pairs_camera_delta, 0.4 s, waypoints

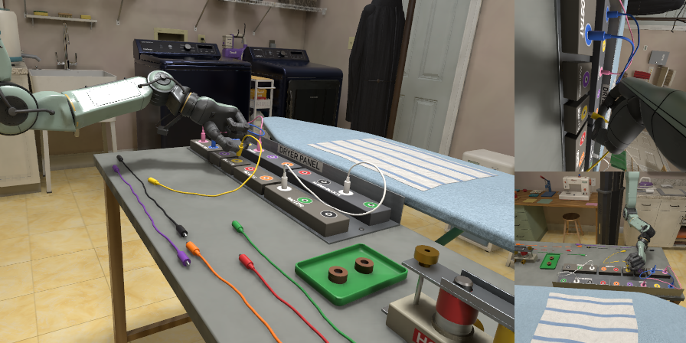R -39 -58 1017, 61 73 -31, 63 -21 74, 0, tips 23 43 129, 25 68 131, 8 54 75, -14 52 67. Base. Camera 329, 6 -95 -31

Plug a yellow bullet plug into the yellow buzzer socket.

position x=-5 y=-2 z=+3 rotation rx=-8.0 ry=+2.3 rz=-10.0 thumb thumb_x=+1 thumb_y=+8 thumb_z=-4 index index_x=+1 index_y=-8 index_z=-5 middle middle_x=+0 middle_y=-1 middle_z=+1 ring ring_x=+0 ring_y=+0 ring_z=-1 | base forward=+0 left=+0 turn_left=+0.0
